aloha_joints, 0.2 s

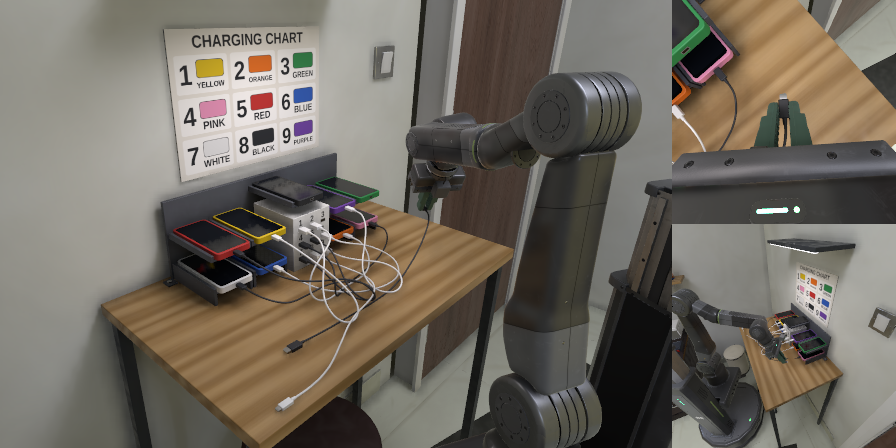R joints 88 14 87 -7 49 13, -11 -511 964, -7 -50 -86, -99 14 0, 11. Torso joints 258. Camera 550 414 1384, -31 -86 -41, -94 34 2
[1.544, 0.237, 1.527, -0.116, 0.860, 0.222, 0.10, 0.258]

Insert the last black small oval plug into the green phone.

[1.556, 0.245, 1.458, -0.003, 0.910, 0.002, 0.00, 0.258]
